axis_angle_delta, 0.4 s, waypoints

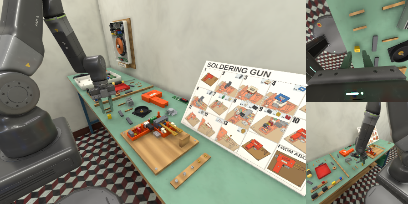R 350 90 53, -2 -14 -99, 99 -16 0, 31. Base. Camera 179 -540 402, 52 72 -47, 79 -61 -5

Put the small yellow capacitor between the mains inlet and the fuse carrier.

position: 0.0 0.0 -2.0; rotation: 0.05 -0.42 -0.91 0.1
base: 0.0 0.0 0.0
